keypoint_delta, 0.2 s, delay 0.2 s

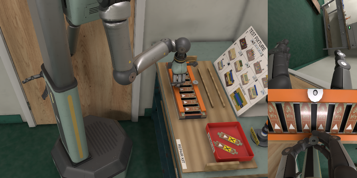R 250 993 1037, 0 100 -1, 18 -1 -98, 23, tips 0 -17 144, 23 8 144, 0 24 147, -23 10 144. L -564 1190 1151, -64 47 -61, -63 -77 7, 126, tips 0 76 145, 23 -74 147, 0 -74 147, -23 -74 147. Base. Camera 1845, 2 71 70, 100 -3 0

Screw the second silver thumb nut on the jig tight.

R503500498527501477473501522t500514494i500498499m500484496r500498499 B500500500
